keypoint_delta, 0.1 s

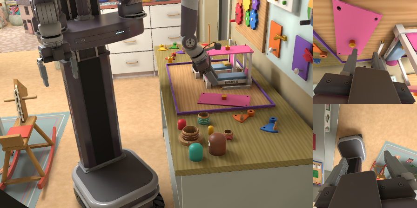R -362 414 1064, 0 100 0, -84 0 -54, 94. L 216 573 1342, 50 86 11, 12 -19 97, 38. Base. Camera 667, -3 45 89, 100 7 0

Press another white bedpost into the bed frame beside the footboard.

R500500500 L537509493506482529533483520
